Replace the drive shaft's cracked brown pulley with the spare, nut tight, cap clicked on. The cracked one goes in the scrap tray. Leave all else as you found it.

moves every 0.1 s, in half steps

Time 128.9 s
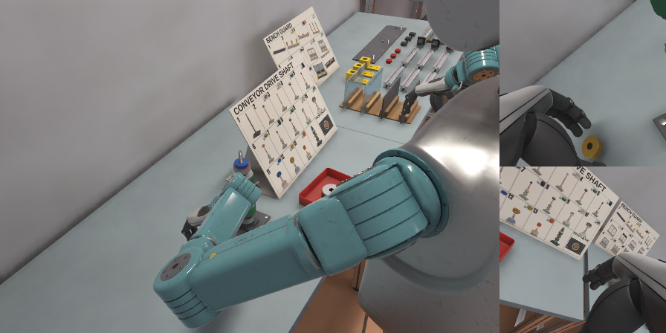C537 R607655499500600500446500584096t515488623i521606624m504606625e691595462 L462693432500600500595500468046t515483624i524423625m506423625e470632353

hold
L485512495
L471524492
L465534489
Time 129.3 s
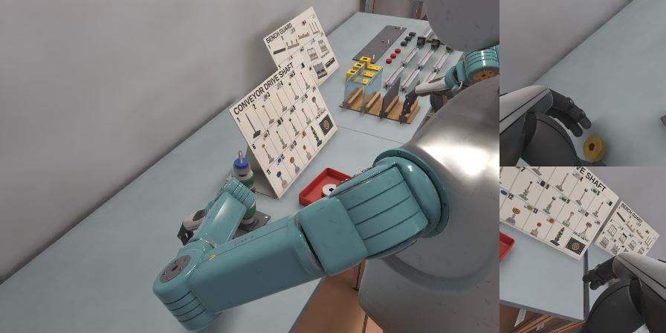C537 R607655499500600500446500584096t515488623i521606624m504606625e691595462 L458696431500600500595500468046t515483624i524423625m506423625e470632352

L466540491t500497500i500502500m500503500
L480540494t500491500i500508500m500508500
L494532499t500488500i500512500m500512500
L500518500t500489500i500511500m500511500
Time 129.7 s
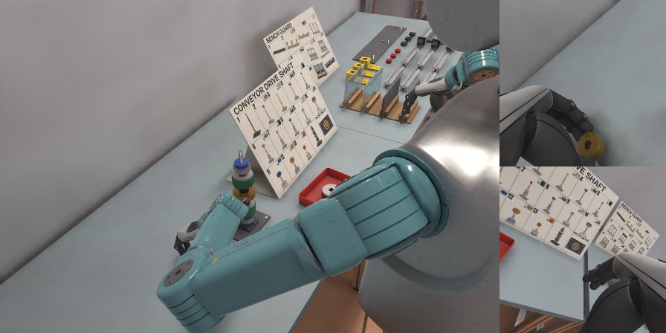C537 R607655499500600500446500584096t515488623i521606624m504606625e691595462 L455704430500600500595500468029t515475625i524432625m506431626e471634352

L500506500t500498499i499500500m500500499
Lt500492497i499500499m500501498
Lt501486495i499503498m500504497
Lt501487497m500506498
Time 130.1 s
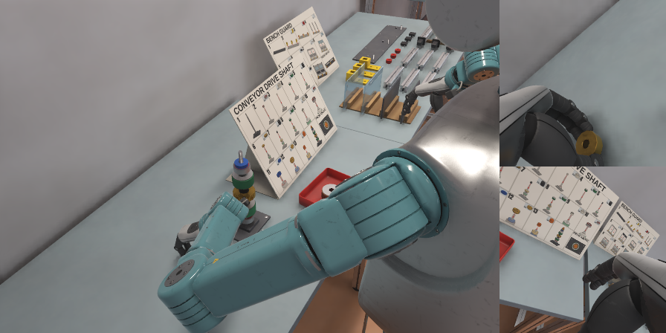C537 R607655499500600500446500584096t515488623i521606624m504606625e691595462 L455704430500600500595500468027t516473623i523431625m506431625e471634352

L500488500500498500500t500492499
L498468501500496500500m500506499
L499438503500490500500
L506408506500480500500t500491498i500503500m500505499e483474514
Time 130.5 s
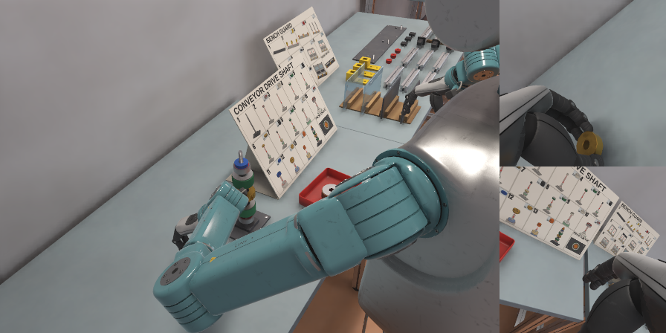C537 R607655499500600500446500584096t515488623i521606624m504606625e691596462 L455695431500600500596500474028t515474624i523432625m507431625e470632352

L510388508500470500500t500489497i500504499e485472529
L512382511500462500500t501487497i500505499m499506498e492476543
L512396511499458498500t501486497i499506499m499508498e499484550
L512416511499460498500e504488554
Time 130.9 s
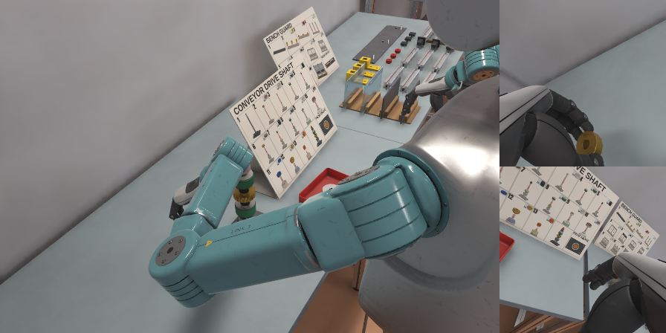C537 R607655499500600500446500584096t515488623i521606624m504606625e691595462 L457672433500600501600500501027t515473624i524432625m506431625e468627359

L512432511497464499500t501486496i499507499m500509497e503486553
L513436513499466498500e485442555
L514436515500464500500e468388558
L510430512498458501500e474364559
